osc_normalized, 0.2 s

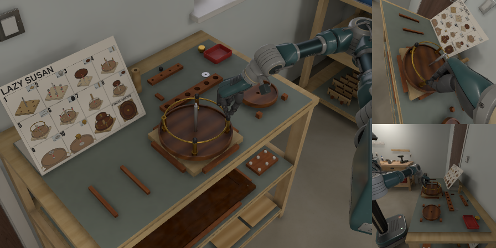R 471 -262 151, 0 -1 -100, 96 26 0, 0, tips 15 40 125, 16 53 126, 6 43 74, -10 41 66, -22 39 60. Base. Camera 302 715 1066, 22 -68 -70, -95 -30 0

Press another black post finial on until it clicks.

[-0.001, -0.003, -0.053, 0.006, -0.012, 0.000, 1.00, 0.009, 0.063, -0.029, 0.018, -0.085, -0.035, 0.001, -0.001, -0.017, 0.000, 0.000, -0.014, 0.005, 0.006, -0.012, 0.000, 0.000, 0.000]
